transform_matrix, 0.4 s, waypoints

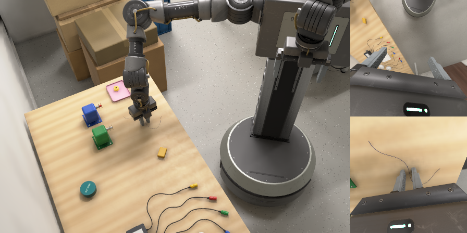R 329 -598 12, 0 0 -100, -71 70 0, 17. L 453 -63 546, 0 0 -100, 0 100 0, 110. Camera 1253 -224 1383, -57 -15 -81, -20 98 -3
right matrix: -0.704 -0.710 0.000 0.329 -0.710 0.704 -0.001 -0.598 0.001 0.000 -1.000 0.012; gripper: 0.017
left matrix: -1.000 0.001 0.000 0.453 0.001 1.000 0.000 -0.063 0.000 0.000 -1.000 0.546; gripper: 0.110

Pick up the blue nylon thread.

right matrix: -0.710 -0.705 0.003 0.329 -0.705 0.710 -0.001 -0.598 -0.001 -0.002 -1.000 0.010; gripper: 0.009
left matrix: -1.000 0.000 -0.001 0.453 0.000 1.000 0.001 -0.063 0.001 0.001 -1.000 0.546
